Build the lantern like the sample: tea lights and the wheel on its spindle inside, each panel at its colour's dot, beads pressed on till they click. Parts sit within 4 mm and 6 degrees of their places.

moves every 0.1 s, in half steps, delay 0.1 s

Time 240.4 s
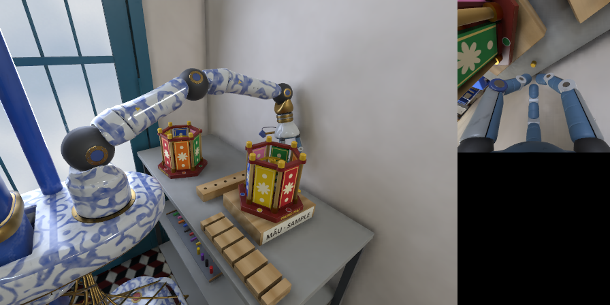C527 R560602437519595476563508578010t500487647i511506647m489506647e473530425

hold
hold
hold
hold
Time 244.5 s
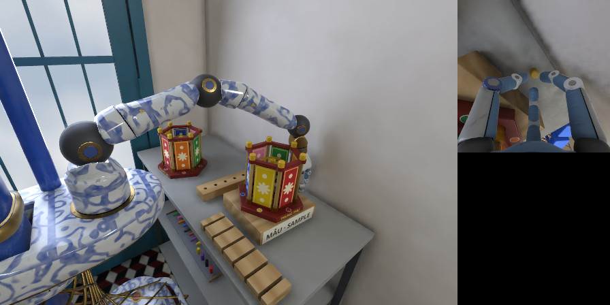C527 R570625427517598504585487449025t500480647i518510647m482510647e484533414

hold
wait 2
R503514500
R505526504
R505528504
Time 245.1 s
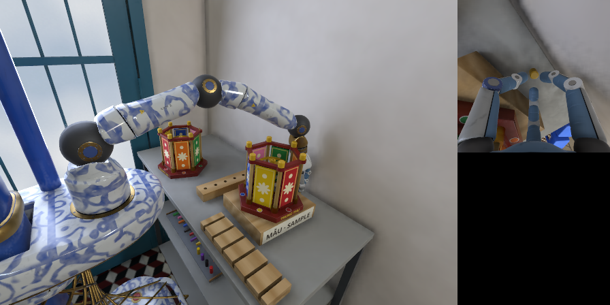C527 R570626427517598504585487449025t500480647i518510647m482510647e484534414

R503524500t500503500i498499500m503498500
R500516500t500505500i496497500m504497500
R499508498t500505500i496497500m505497500
Rt500504500i495497500m505497500
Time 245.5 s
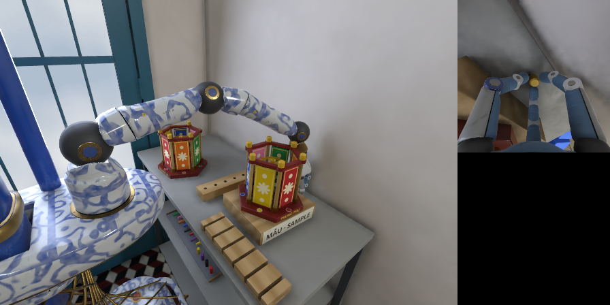C527 R571631427517598504585487449022t500482647i517510647m483510647e486538413

R500500500t500503499i496498498m504498498
Rt500506496i492496495m508496495
Rt500509495i488494493m512493493
R500496500
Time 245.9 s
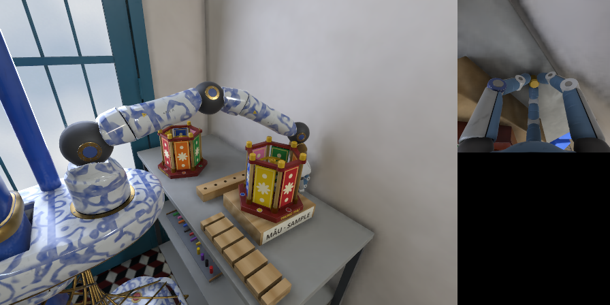C527 R571632427517598504585487449014t500486646i513507646m487507646e486538413

R496484501
R490470503e484476512
R472454516500498500500
R451440532500494500500
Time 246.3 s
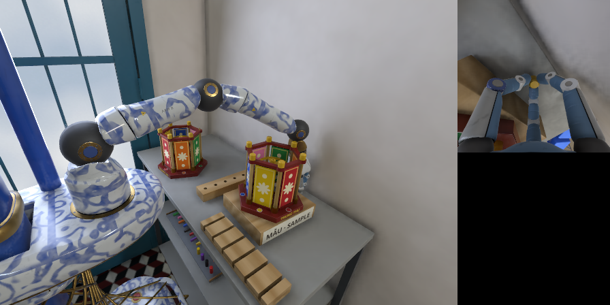C527 R570629427517598504585487449013t500486646i513507646m487507646e484536415

R434438539500490503500
R425444544498488504500
R422450546498486504500
R419450546501486504500
